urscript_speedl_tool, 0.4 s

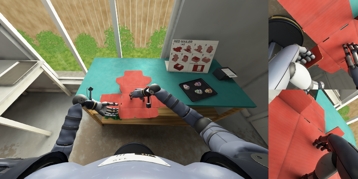R 26 633 381, 3 98 19, -97 -1 22, 85, tips 15 -3 124, 21 97 125, 4 96 125, -12 96 122, -28 97 106. L -119 560 273, 99 11 3, 11 -99 2, 67, tips 15 -6 125, 21 -87 126, 4 -88 125, -12 -89 122, -28 -91 109. Base. Head 0 53. Camera 1450, 0 79 61, 100 0 0

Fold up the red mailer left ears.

speedl(in_tool([0.000, 0.000, 0.000, 0.00, 0.00, 0.00]), a=5) # right
rq_move(71) # right
set_thumb([0.000, 0.002, 0.002]) # right
set_index([0.002, -0.003, 0.000]) # right
set_middle([0.000, 0.000, 0.000]) # right
set_ring([0.000, 0.000, 0.000]) # right
set_little([0.000, 0.000, 0.000]) # right
speedl(in_tool([-0.001, -0.035, 0.120, 0.25, 0.00, 0.04]), a=5) # left
rq_move(78) # left
set_thumb([0.000, 0.000, 0.000]) # left
set_index([0.000, -0.003, 0.000]) # left
set_middle([0.000, 0.000, 0.000]) # left
set_ring([0.000, 0.000, 0.000]) # left
set_little([0.000, 0.000, 0.000]) # left
set_base([0.000, 0.000, 0.000])
set_head([0.00, 0.00])
